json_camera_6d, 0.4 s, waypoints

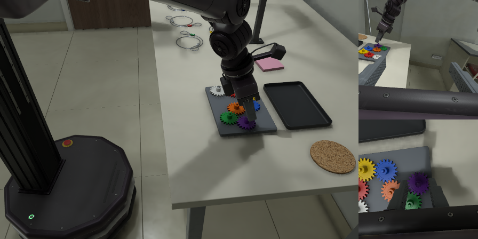R 173 -24 707, 34 67 66, 9 68 -73, 35. L -91 -428 920, 8 73 -68, -98 -5 -17, 110. Camera 521, 1 -73 -68
{"right": {"position": [0.173, -0.024, 0.707], "rotation": [0.936, -0.307, -0.170, 0.090, 0.679, -0.729], "gripper": 0.035}, "left": {"position": [-0.091, -0.428, 0.920], "rotation": [0.158, -0.684, -0.712, -0.984, -0.053, -0.168], "gripper": 0.110}}

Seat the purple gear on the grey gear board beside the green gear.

{"right": {"position": [0.132, -0.071, 0.658], "rotation": [0.937, -0.306, -0.170, 0.090, 0.679, -0.728], "gripper": 0.080}, "left": {"position": [-0.092, -0.428, 0.920], "rotation": [0.157, -0.684, -0.713, -0.985, -0.052, -0.167], "gripper": 0.110}}
